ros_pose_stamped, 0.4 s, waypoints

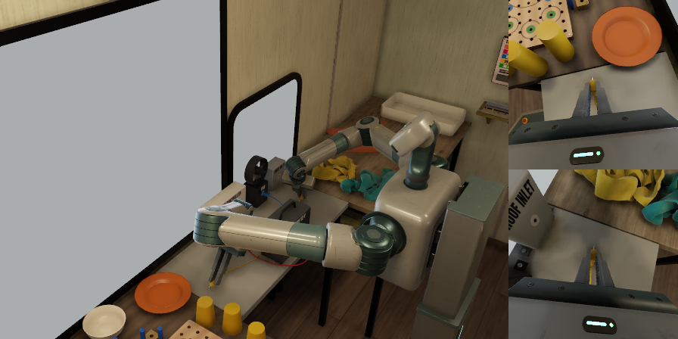R 614 -363 29, 12 -52 -85, -97 -22 0, 13. L 582 279 39, 3 51 -86, 100 -7 0, 13. Base. Camera -282 1315 1336, 48 -70 -53, -81 -58 3
right_pose: {position: {x: 0.6142, y: -0.3630, z: 0.0292}, orientation: {x: 0.752, y: -0.599, z: 0.216, w: 0.172}}
right_gripper: {position: 0.0126}
left_pose: {position: {x: 0.5817, y: 0.2785, z: 0.0387}, orientation: {x: -0.704, y: -0.658, z: -0.195, w: 0.183}}
left_gripper: {position: 0.0126}
base: {forward: 0.0000, left: 0.0000, turn_left: 0.000}

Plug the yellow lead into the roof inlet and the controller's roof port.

right_pose: {position: {x: 0.6402, y: -0.3718, z: 0.0516}, orientation: {x: 0.860, y: -0.429, z: 0.245, w: 0.124}}
right_gripper: {position: 0.0000}
left_pose: {position: {x: 0.6084, y: 0.2040, z: 0.0906}, orientation: {x: -0.835, y: -0.482, z: -0.231, w: 0.135}}
left_gripper: {position: 0.0000}
base: {forward: -0.0001, left: 0.0001, turn_left: 0.000}
